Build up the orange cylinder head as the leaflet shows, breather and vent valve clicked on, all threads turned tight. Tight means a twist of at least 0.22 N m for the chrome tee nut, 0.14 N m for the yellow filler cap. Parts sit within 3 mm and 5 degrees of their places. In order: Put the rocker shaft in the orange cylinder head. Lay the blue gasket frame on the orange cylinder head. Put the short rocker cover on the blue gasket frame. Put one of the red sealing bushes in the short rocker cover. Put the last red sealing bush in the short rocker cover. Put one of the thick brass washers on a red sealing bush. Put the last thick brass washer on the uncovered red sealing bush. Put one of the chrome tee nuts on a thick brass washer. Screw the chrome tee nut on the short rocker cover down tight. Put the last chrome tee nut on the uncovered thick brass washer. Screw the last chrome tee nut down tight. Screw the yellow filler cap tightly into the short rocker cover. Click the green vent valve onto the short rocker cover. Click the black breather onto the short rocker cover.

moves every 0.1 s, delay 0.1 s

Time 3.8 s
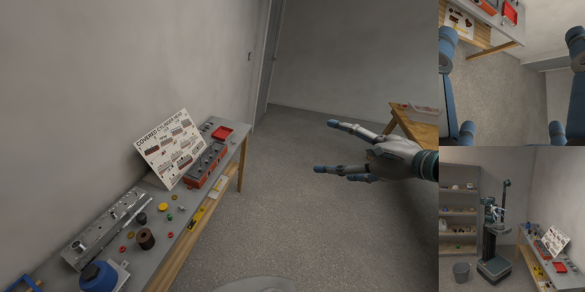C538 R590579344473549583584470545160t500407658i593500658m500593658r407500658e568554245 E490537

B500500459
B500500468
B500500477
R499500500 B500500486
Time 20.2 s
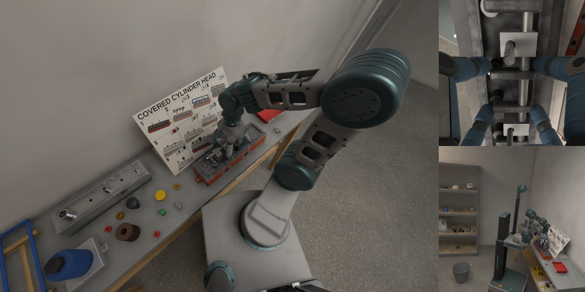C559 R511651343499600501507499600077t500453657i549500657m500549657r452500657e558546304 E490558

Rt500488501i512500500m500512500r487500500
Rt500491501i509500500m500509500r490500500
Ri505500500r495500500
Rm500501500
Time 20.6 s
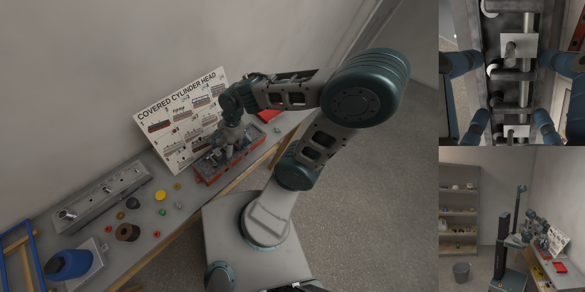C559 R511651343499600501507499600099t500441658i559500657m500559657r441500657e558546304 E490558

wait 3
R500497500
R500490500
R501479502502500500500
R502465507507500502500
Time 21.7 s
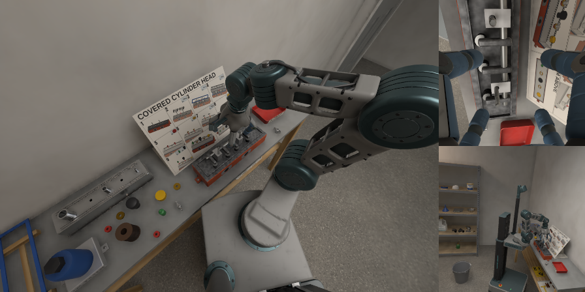C559 R512630350493597522507479597099t500441658i559500657m500559657r441500657e570548295 E490558

R493459528523501507500
R483462524521500507500
R479467519517500505500
R484475512511500503500
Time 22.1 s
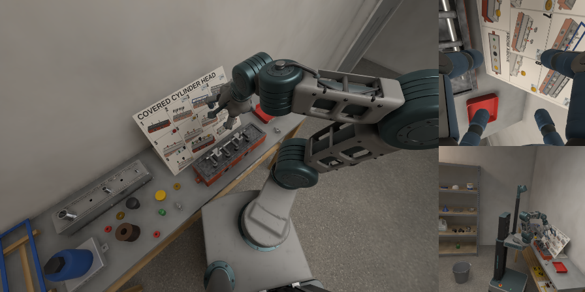C559 R507612362483585550511451587099t500441658i559500657m500559657r441500657e579551296 E490558

R491484507
R497492503
hold
hold
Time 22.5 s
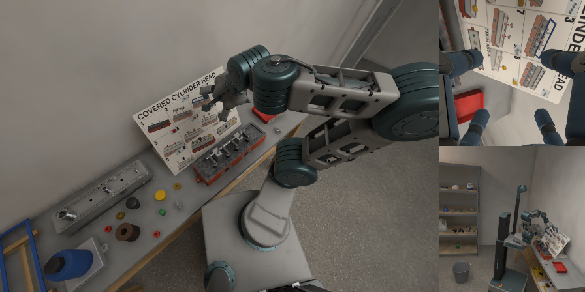C559 R504606364482581555512446583099t500441658i559500657m500559657r441500657e577550300 E490558

hold
B498500500
B491500500
B479500500
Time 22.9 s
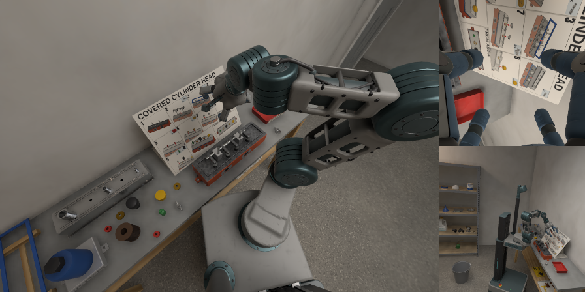C559 R504607364482581555512446583099t500441658i559500657m500559657r441500657e577550300 E490558

B467500500
B457500501
B449500501
B443500501
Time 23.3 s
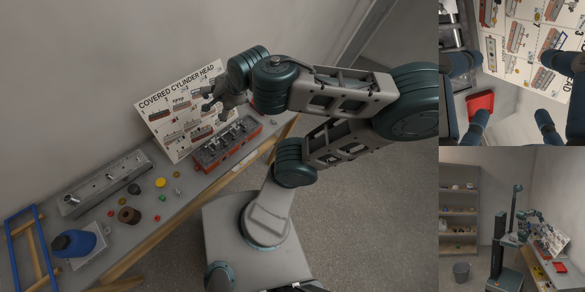C559 R504607364482581555512446583099t500441658i559500657m500559657r441500657e577550300 E490558

B439500500
B438500500
B439500500
B443500500
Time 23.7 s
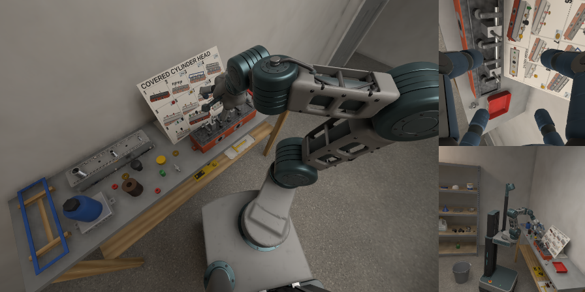C559 R504607364482581555512446583099t500441658i559500657m500559657r441500657e577550303 E490558

B449500500
B457500500
B467500501
B478500501
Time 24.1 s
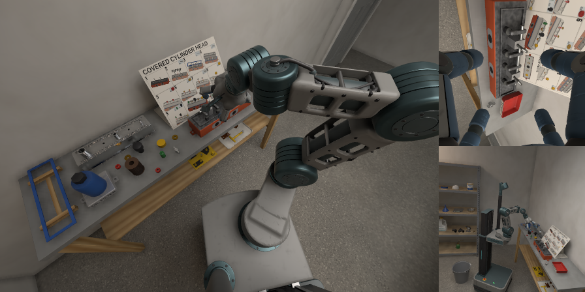C559 R504606365482581556512446583099t500441658i559500657m500559657r441500657e577550302 E490558

B490500500
B502500505
B511500516
B519500531
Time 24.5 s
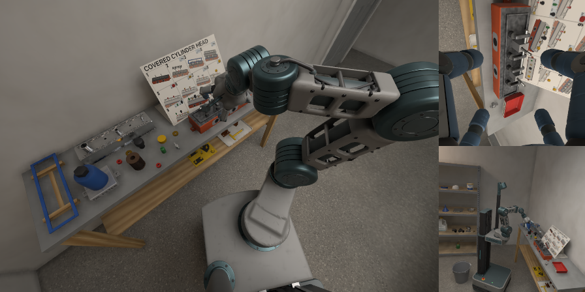C559 R504606364482581556512446583099t500441658i559500657m500559657r441500657e577550299 E490558

R499500500 B526501544
B533502554
B538502562
B542502566
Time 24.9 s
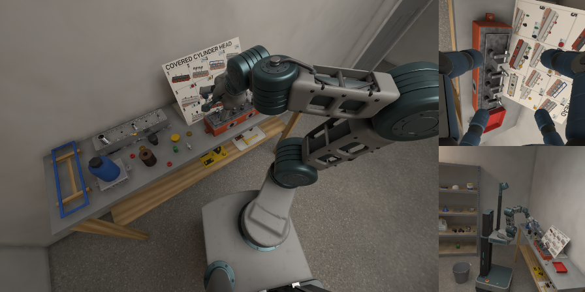C559 R504606364482581556512446583099t500441658i559500657m500559657r441500657e578550297 E490558

R499500500 B545503571
B545503573
B544503571
B541503566
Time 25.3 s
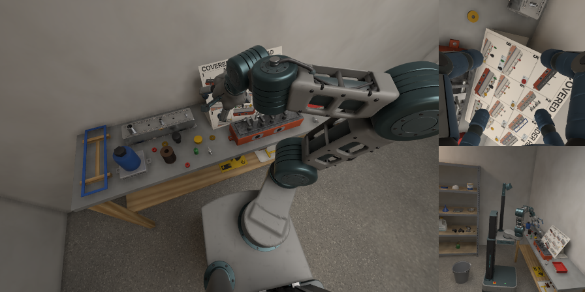C559 R504607364482581555512446583099t500441658i559500657m500559657r441500657e579550296 E490558

B537502559
B532502549
B525501539
B517501528
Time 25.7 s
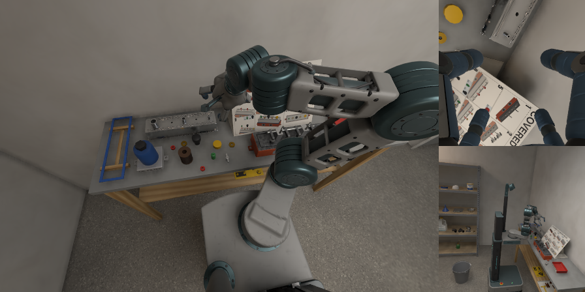C559 R504607364482581555512446583099t500441658i559500657m500559657r441500657e578550298 E490558

R501499499 B509501514
R502499499
hold
hold
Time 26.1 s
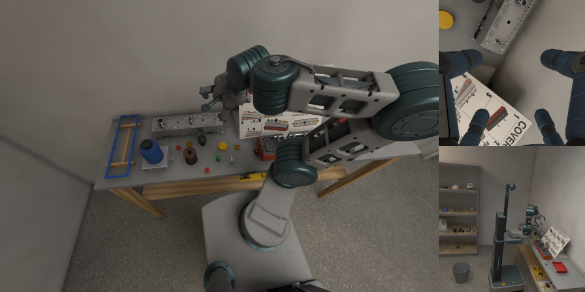C559 R504606364482581555512446583099t500441658i559500657m500559657r441500657e577550300 E490558

hold
hold
hold
R493500502503500503500t500494500i506500500m500506500r494500500 B500500500
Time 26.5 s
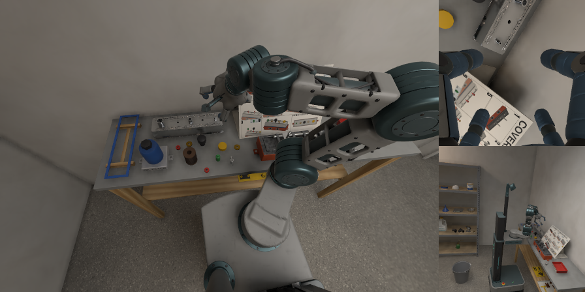C559 R504606364482581555512446583099t500441658i559500657m500559657r441500657e577550300 E490558

R485501505506501506500t500482500i518500500m500518500r482500500
R471504505509502511500t500472500i529500500m500529500r471500500
R459506503511503516500t500473500i528500500m500528500r472500500
R449508497507503519500
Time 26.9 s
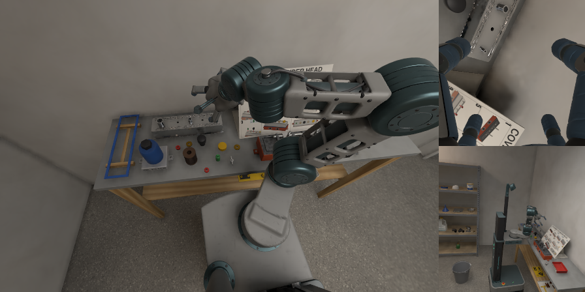C559 R495607366474573564521440577144t500417658i581500658m500581658r420500658e576550302 E490558

R444509490501503520500t500494499
R443510485495502520500
R443509484492502519500
R442508486490502517500
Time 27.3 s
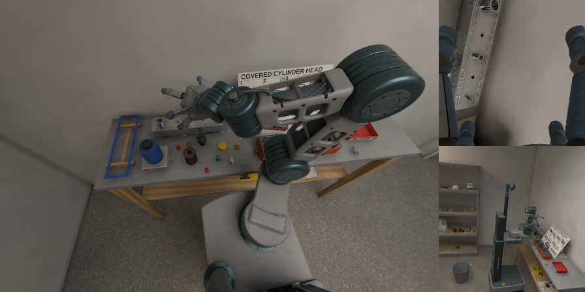C559 R471611362458563565541449576160t500407657i594500658m500594658r407500657e564548308 E490558

R440507488488502515500
R440506490486503513500
R440505491485503510500
R440506491483503506500
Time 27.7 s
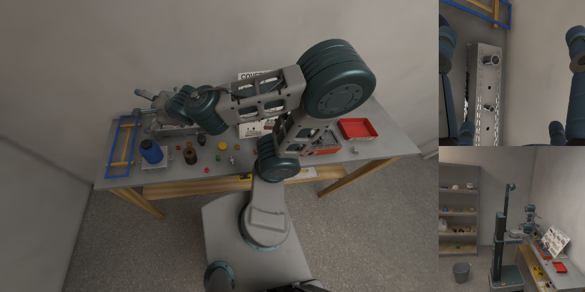C559 R446614357448565556553473581160t500407657i594500658m500594658r407500657e546546309 E490558

R440506490481503502500
R441506490480503497500
R443506490479504493500
R447507491480504488500
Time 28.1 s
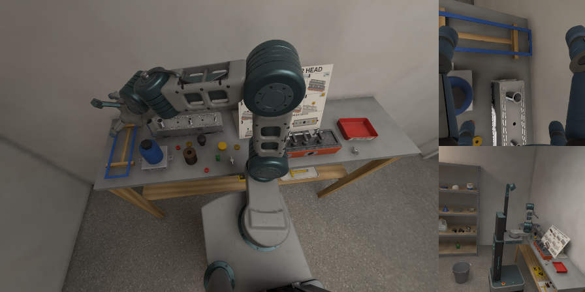C559 R421617352451579538557496582160t500407657i594500658m500594658r407500657e523548311 E490558

R453506493482503486500
R465504495487502488500
R479502498492501492500
R491500499496501496500
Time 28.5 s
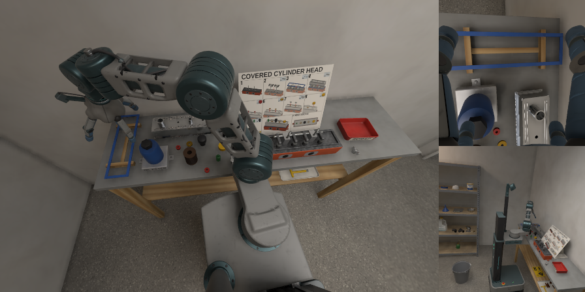C559 R404620349469593520561504579160t500407657i594500658m500594658r407500657e495555316 E490558

hold
hold
hold
R497507502500500500500
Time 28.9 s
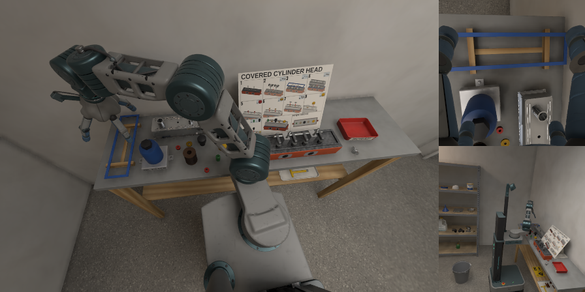C559 R402620349471594518562504579160t500407657i594500658m500594658r407500657e490556316 E490558

R492517505499500498500
R487531508496500494500
R483543511494499490500
R480550513493500488500
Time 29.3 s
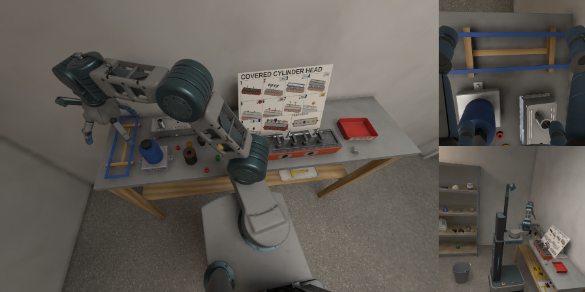C559 R398630351477596514562503578160t500407657i594500658m500594658r407500657e484560319 E490558

R478552514492500488500
R478553514493500489500
R480553514494500490500
R486548508496500493500
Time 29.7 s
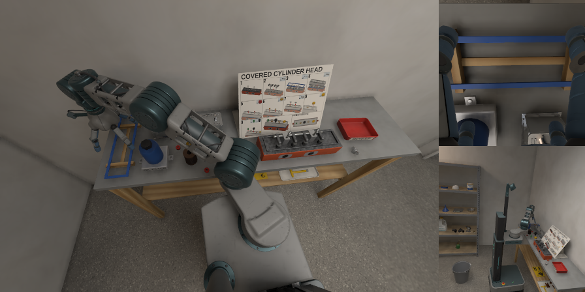C559 R390652357495600503562501578160t500407657i594500658m500594658r407500657e462578325 E490558

R494540504498500497500e485531505
R499527502e497517504
R500516502
hold
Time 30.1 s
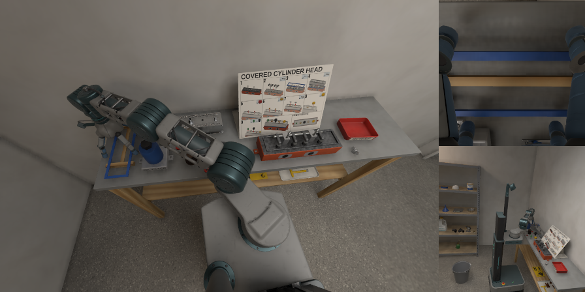C559 R387667358500600500562500579160t500407657i594500658m500594658r407500657e452593327 E490558

R500502500
hold
hold
Rt500506500i494500500m500494500r506500500
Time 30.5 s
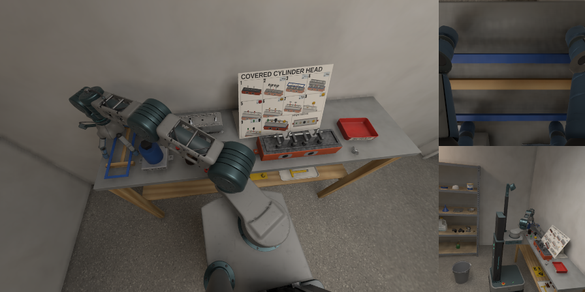C559 R387668358500600500562500578160t500407657i594500658m500594658r407500657e453594328 E490558

Rt500512500i488500500m500488500r512500500
Rt500512500r512500500
Rt500510499i490500499m500490499r511500499
Rt500505500i497500500m500497500r504500500
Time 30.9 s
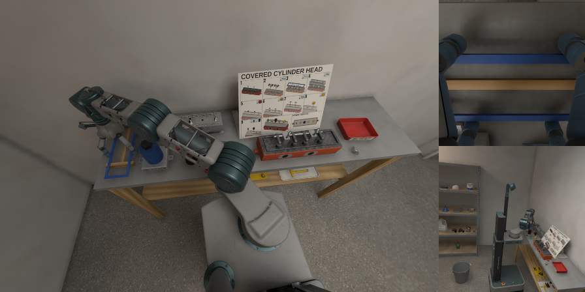C559 R387668358499600500562500579145t500419657i583500658m500583658r418500658e453594328 E490558

Rt500501500i501500500m500499500r501500500
Rt500504502i495500502m500495502r507500502
Rt500507502i491500502m500491502r510500502
R500498500
R500494500i493500501
R500488500i494500501
R500478499
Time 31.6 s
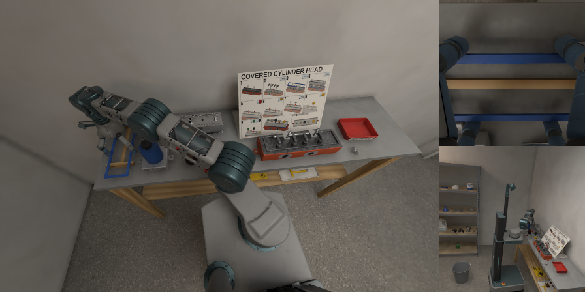C559 R387667358499600500562500579140t500421658i580500658m500580658r420500657e453593328 E490558

R501469499500499500500
R503465498500497500500
R505464498500495500500
R510465498500493500500
